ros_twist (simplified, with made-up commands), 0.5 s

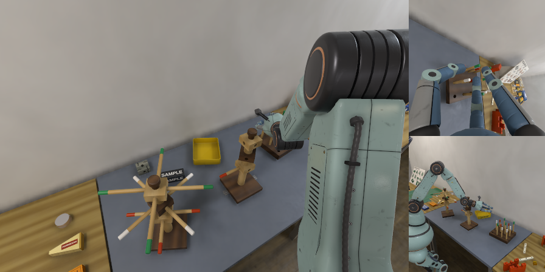R 487 -390 230, 74 -53 -41, -38 -84 40, 29, tips 0 -32 146, 13 12 156, -16 8 155. Base. Head -29 42. Camera 46 170 730, 65 -35 -67, -48 -88 0

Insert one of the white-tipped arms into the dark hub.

twist: {linear: {x: -0.033, y: -0.054, z: -0.083}, angular: {x: 0.13, y: -0.61, z: -0.31}}
gripper: {position: 0.028}
thumb: {thumb_x: 0.000, thumb_y: 0.000, thumb_z: 0.000}
index: {index_x: 0.000, index_y: 0.000, index_z: 0.000}
middle: {middle_x: 0.000, middle_y: 0.000, middle_z: 0.000}
cmd_vel: {linear: {x: 0.000, y: 0.000}, angular: {z: 0.000}}
head: {pan: 0.00, tilt: 0.00}
